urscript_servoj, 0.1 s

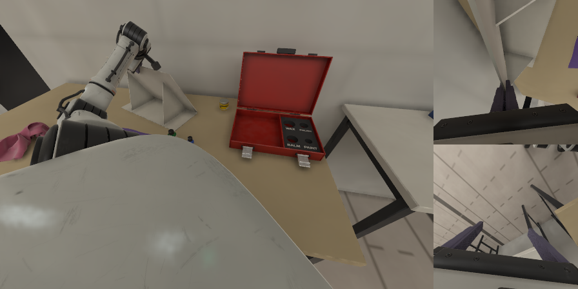R joints 94 76 -71 123 87 -95 48, 436 -342 224, 36 -2 -93, 4 100 -1, 128. L joints -36 66 73 81 22 -83 85, 187 914 239, -2 79 -61, -77 -40 -50, 3. Torso joints 382. Base. Head 59 45. Camera 111 70 504, 36 61 -70, 86 -51 0
servoj([1.6343, 1.3260, -1.2475, 2.1390, 1.5109, -1.6505, 0.8380]) # right
rq_move(0) # right
servoj([-0.6361, 1.1476, 1.2745, 1.4071, 0.3794, -1.4447, 1.4884]) # left
rq_move(249) # left
set_torso([0.382])
set_base([0.000, 0.000, 0.0000])
set_head([1.0360, 0.7778])

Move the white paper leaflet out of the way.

servoj([1.5774, 1.3402, -1.2781, 2.0908, 1.3759, -1.5913, 0.9022]) # right
servoj([-0.6364, 1.1491, 1.2741, 1.4040, 0.3817, -1.4463, 1.4854]) # left
rq_move(184) # left
set_base([0.000, 0.000, 0.0003])
